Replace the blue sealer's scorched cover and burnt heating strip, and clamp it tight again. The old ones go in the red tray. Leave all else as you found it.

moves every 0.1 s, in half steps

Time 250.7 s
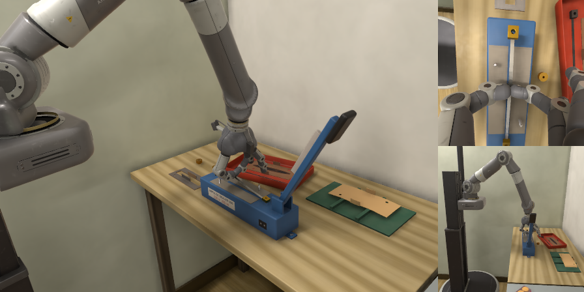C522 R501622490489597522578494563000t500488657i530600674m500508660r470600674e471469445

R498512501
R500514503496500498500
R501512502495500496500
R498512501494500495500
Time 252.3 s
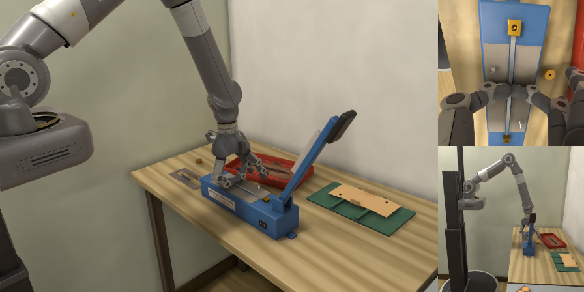C522 R500629490504600502577496564000t500488657i530600674m500508660r470600674e460471470

Rt500501500m500499500
Rt500499500m500501500
Rt500497500m500502500
Rt500496500m500504500
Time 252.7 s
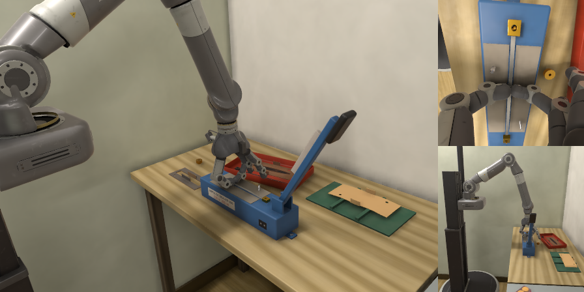C522 R500629490504600502577496564000t500487657i530600674m500509660r470600674e460471470

Rt500493501i500509495m500508500r500509495
Ri500515491r500516490
Rt500494501i500516490r500518488
Rt500495501i500515490r500515489
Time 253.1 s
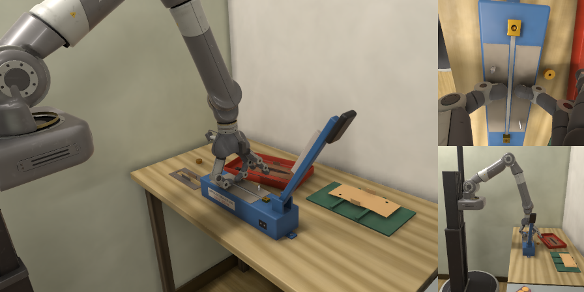C522 R500629490504600502577496564012t500482657i530614665m500516660r470616664e460470470

Rt500496501i500511491r500510492
R500500500i500508494r500506495
R500492500r500504497
R500482500t500498501
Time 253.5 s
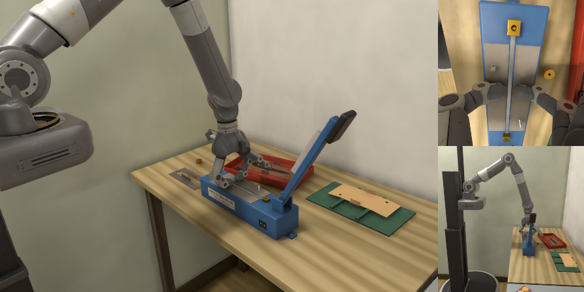C522 R500628490504600502577496564015t500479658i530624657m500517660r470624657e459470470

R497466502t500501500i500501499
R495456506
R493462508t500502500
R495478506
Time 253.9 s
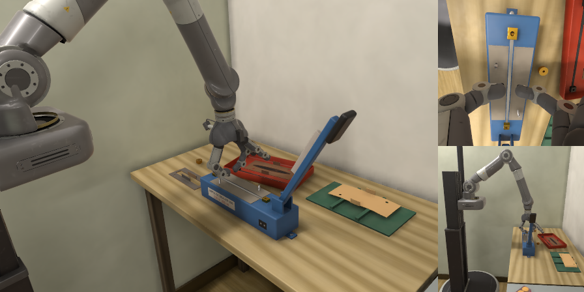C522 R499620491504600502577495564014t500480658i530625657m500517660r470625657e455464469

R498490504t500501500
hold
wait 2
Rt500498503m500503503
Rt500483514m500518514
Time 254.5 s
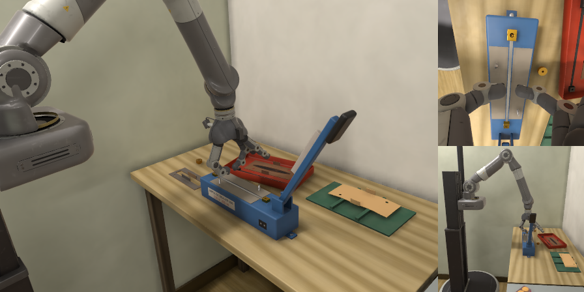C522 R499619492504600502577496564014t500480658i530625657m500517660r470625657e454463469

Rt500459522m500545521
Rt500440517m500561516
Rt500441506m500555505
Rt500462498m500535497
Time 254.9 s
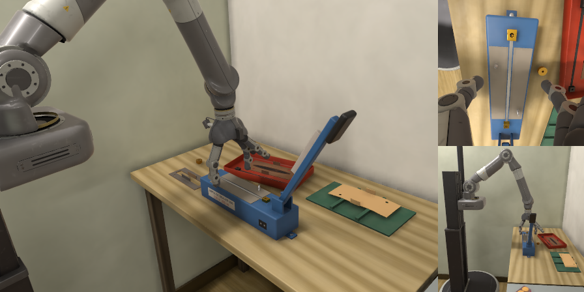C522 R499619492504600502577496564124t500428681i530625657m500575682r470625657e454463469

Rt500479495
Rm500505498
hold
R502500499t500506499m500492500
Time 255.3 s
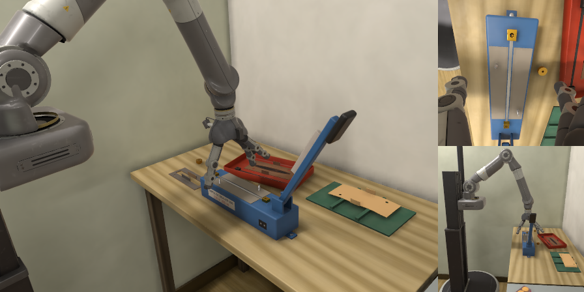C522 R499619492504600502577496564153t500409677i530625657m500590678r470625657e454463469

R504498499t500511499m500488500
R510498497502500499500m500489499
R516496495502500496500t500509499m500490499
R524494495502500496500t500508500m500489500
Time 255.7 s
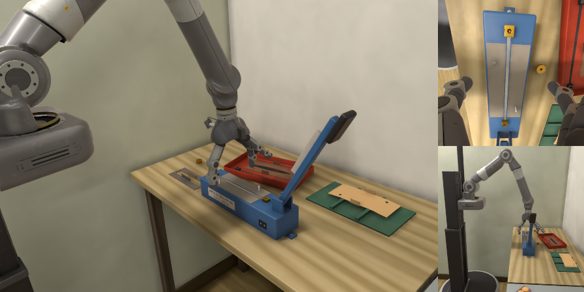C522 R501619491505600503577494564134t500420676i530625657m500577678r470625657e455463468

R528492494503500498500t500507500m500488500
R536490491505500496500t500507500m500488500
R543488490505500494500t500507500m500488500
R546488491505500494500t500507500m500488500
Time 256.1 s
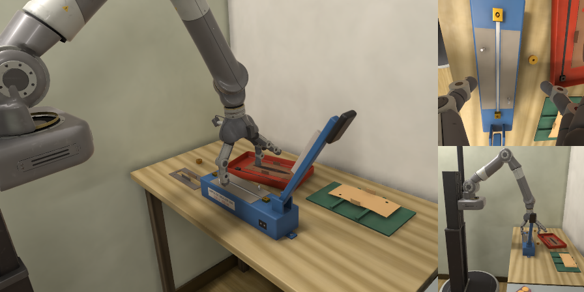C522 R509616489509599506577490563111t500428676i530625657m500562678r470625657e457463464

R544488492505500494500t500508499m500488500
R544488489505500494500t500508500m500488500
R546488488505500494500t500509500m500488500
R546490491505500496500t500509500m500488500
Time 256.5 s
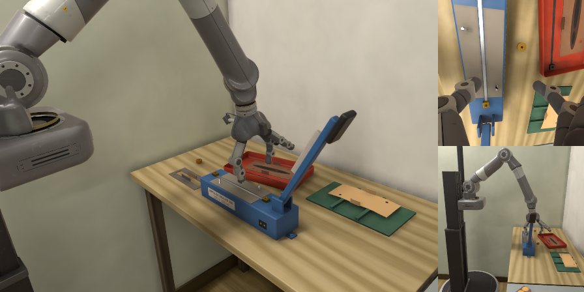C522 R519614487513599509576484563089t500436676i530625657m500548678r470625657e461463459

R546490491505500496500t500510500m500488500
R547490489505500494500t500510500m500488500
R547492489505500494500t500510500m500488500
R547496489504500495500t500511500m500488500
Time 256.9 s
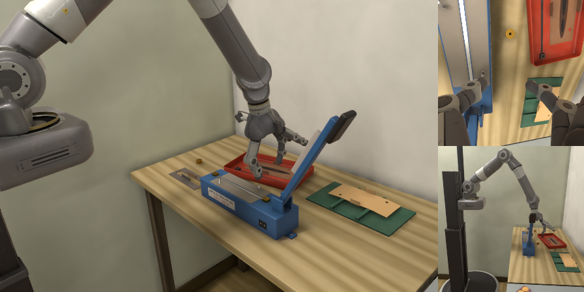C522 R528612486516598513575480562068t500445676i530625657m500536678r470625657e464465453

R549498488504500495500t500511500m500488500
R547500489t500512500m500488500
R547500489503500498500t500512500m500495500
R546502491503502498500t500512500m500495500
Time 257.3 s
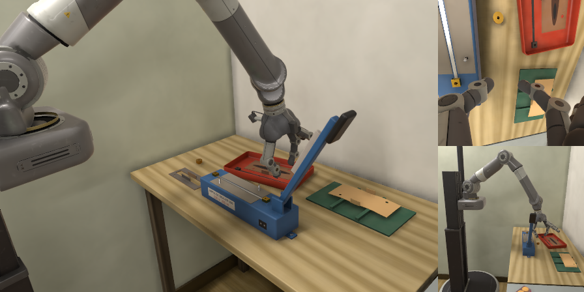C522 R539612483518597515575476562042t500458676i530625657m500522678r470625657e469468450

R546504491503500498500t500513500m500496500
R547508489502500496500t500513500
R547510489t500513500
R548512491t500502499i500499501m500496499
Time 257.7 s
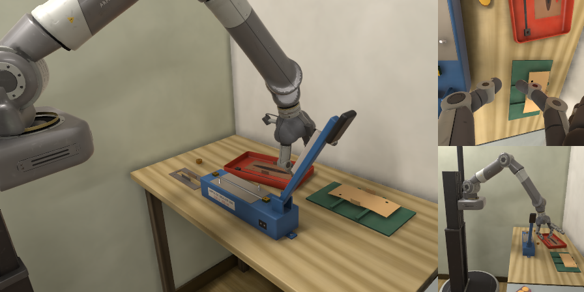C522 R551613481520597516574474561022t500473676i530625657m500518678r470625657e474474447

R546512491t500504498i500494505m500493497r500497503
R544514489t500502500i500501500m500499500r500500499
R546516491t500505499i500499501m500497499r500499501
R544518492t500506499i500493505m500497499r500495504
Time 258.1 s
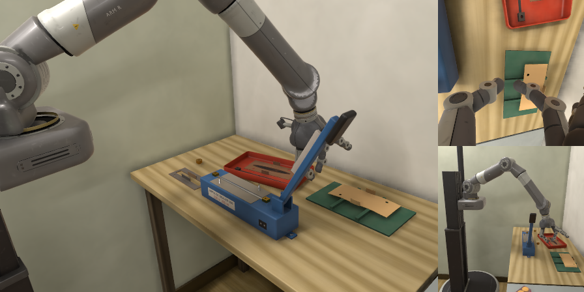C522 R561616479520597516575474561015t500477675i530623658m500514677r470623658e479482446

R544520492500500500500t500502500i500502499m500503501r500501499
R543522490i500502498m500501500r500501499
R543522490500502500500t500500501i500505495m500505502
R541520491498502501500t500501501r500502498
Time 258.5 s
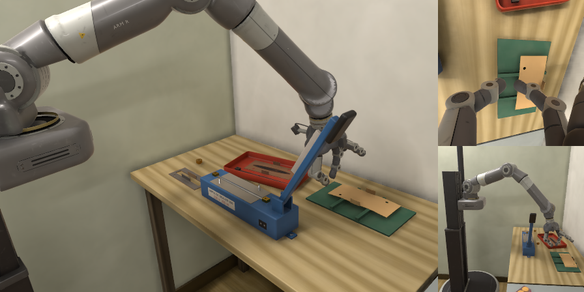C522 R569621477520597516575475561013t500479675i530623659m500515677r470623658e483492445

R544520492498500501500i500505496
R544522492i500505496
R543522490500500500500
R540520493
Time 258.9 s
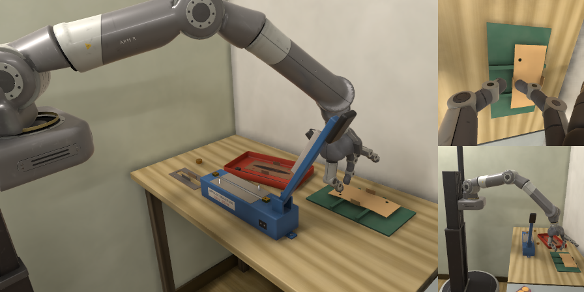C522 R580626475518597515575477561014t500480676i530624658m500517678r470624657e487505445

R535518493500500500500
R531514494
R525510493500500500500
R518508497
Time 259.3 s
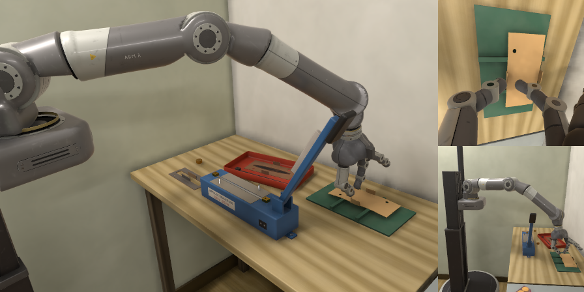C522 R587629474517597515576477561014t500480676i530625657m500517678r470624657e489517444

R512506499
hold
hold
hold
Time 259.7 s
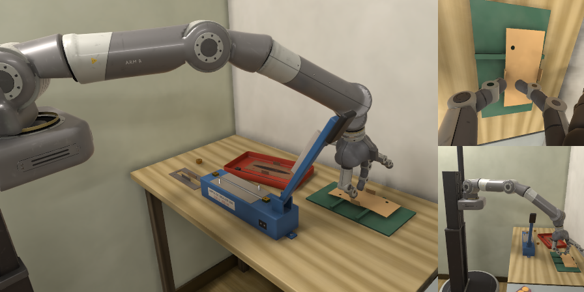C522 R589630473518597515576477561014t500480676i530625657m500517678r470624657e489520444

hold
R499508498
R498518497
R498528497
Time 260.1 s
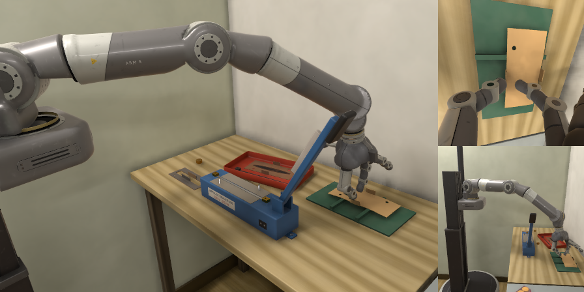C522 R588631473518597515576477561014t500480676i530625657m500517678r470624657e489521444

R497532500498502501500
R497528500
R500518500
R500510500
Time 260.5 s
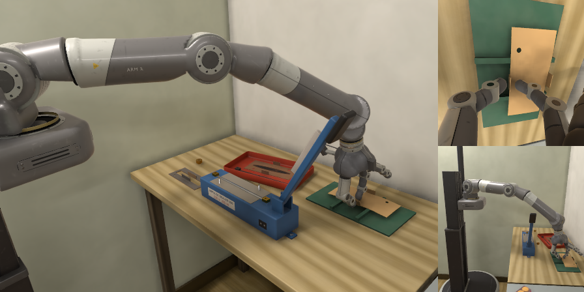C522 R588638473517598514576478561014t500480676i530625657m500517678r470624657e490527444

R500504500
hold
Rt500505500m500496500
Rm500495500
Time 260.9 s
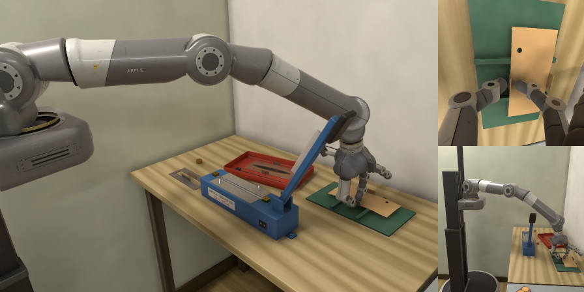C522 R588638473517598514576478561013t500481676i530625657m500517678r470624657e489527444

Rt500505500m500495500
Rt500505500m500494500
Rt500505500m500495500
Rt500505500m500494500
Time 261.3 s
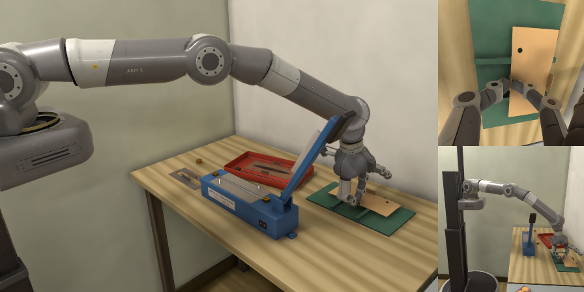C522 R588638473517598514576478561000t500487676i530625657m500510679r470624657e489527444

Rt500502499m500497499
Rt500505498i500498502m500492496r500496503
Rt500508496i500493506m500486493r500493506
Rt500509496i500492506m500486493r500492506
